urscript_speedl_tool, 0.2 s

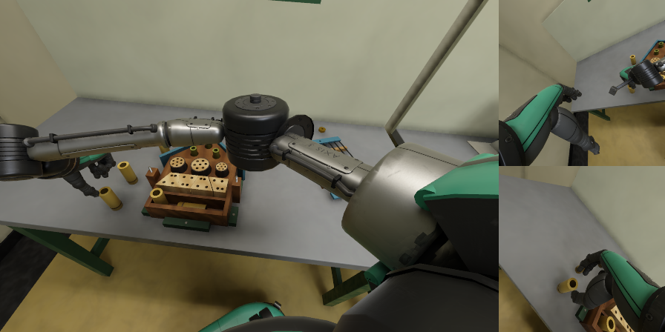R -346 396 291, 0 100 0, -24 0 97, 41, tips 15 20 124, 24 76 125, 6 76 125, -10 40 66, -21 39 59. L -465 109 90, 0 100 0, 32 0 -95, 96, tips 15 12 123, 21 -106 124, 4 -106 125, -13 -107 122, -28 -104 102. Base. Head -28 43. Camera 506, 3 74 67, 100 -4 0

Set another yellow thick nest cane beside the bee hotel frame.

speedl(in_tool([0.001, 0.000, 0.003, 0.00, 0.00, 0.00]), a=5) # right
rq_move(140) # right
set_thumb([0.000, 0.000, 0.000]) # right
set_index([0.000, 0.000, 0.000]) # right
set_middle([0.000, 0.000, 0.000]) # right
set_ring([0.000, 0.000, 0.000]) # right
set_little([0.000, 0.000, 0.000]) # right
speedl(in_tool([0.000, 0.000, 0.000, 0.00, 0.00, 0.00]), a=5) # left
rq_move(0) # left
set_thumb([0.000, 0.000, 0.000]) # left
set_index([0.000, 0.000, 0.000]) # left
set_middle([0.000, 0.000, 0.000]) # left
set_ring([0.000, 0.000, 0.000]) # left
set_little([0.000, 0.000, 0.000]) # left
set_base([0.000, 0.000, 0.00])
set_head([0.00, 0.00])
